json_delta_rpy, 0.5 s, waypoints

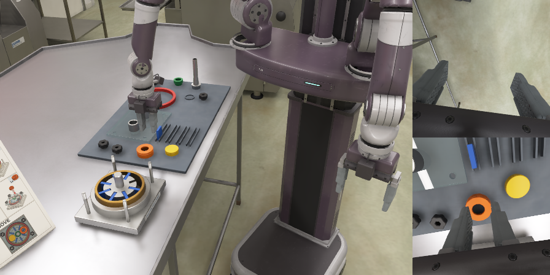R 358 -387 909, 0 0 -100, -34 94 0, 30. L 377 311 993, 0 0 -100, 0 100 0, 94. Base. Camera 1126 462 1630, -65 -51 -56, -60 80 -3

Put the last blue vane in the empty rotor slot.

{"right": {"position": {"x": 0.4, "y": 0.9, "z": 0.2}, "rotation": {"roll": -0.1, "pitch": 0.2, "yaw": 0.0}}, "left": {"position": {"x": 0.8, "y": 1.3, "z": -0.7}}, "base": {"forward": -34.8, "left": -13.0, "turn_left": 0.0}}
